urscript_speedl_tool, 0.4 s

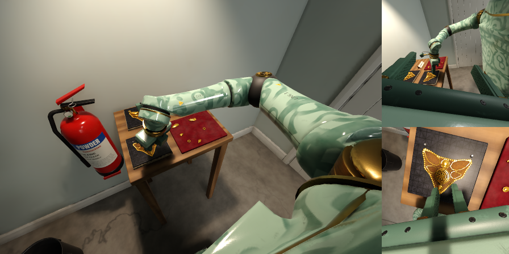R -141 441 329, -25 95 19, 59 0 81, 25. L -358 151 -10, 81 7 58, 51 41 -76, 110. Camera 1299, 0 72 69, 100 0 0

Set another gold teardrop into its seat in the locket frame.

speedl(in_tool([-0.124, 0.155, -0.053, 0.39, -0.35, -1.58]), a=5) # right
rq_move(197) # right
speedl(in_tool([0.000, 0.000, 0.000, 0.00, 0.00, 0.00]), a=5) # left
rq_move(0) # left
